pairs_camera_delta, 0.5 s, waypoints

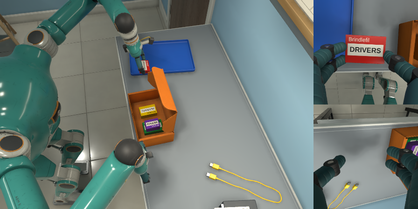R -43 196 901, 12 32 94, -26 -90 34, 66, tips 0 -42 145, 12 41 147, -12 40 147. L -64 -170 1165, 22 52 82, 15 82 -56, 57, tips 0 36 145, 12 -38 146, -12 -38 146. Base. Camera 991, 1 -56 -83

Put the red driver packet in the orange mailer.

R: position x=+1 y=+0 z=-1 rotation rx=-0.1 ry=+0.1 rz=+0.3 grip=+1 thumb thumb_x=+0 thumb_y=+0 thumb_z=+1 index index_x=+0 index_y=+0 index_z=+0 | L: position x=-30 y=+83 z=-56 rotation rx=+1.5 ry=+3.8 rz=-7.4 grip=-15 thumb thumb_x=+0 thumb_y=-29 thumb_z=-8 index index_x=+0 index_y=+23 index_z=-5 middle middle_x=+0 middle_y=+25 middle_z=-6 | base forward=+0 left=+0 turn_left=+0.0
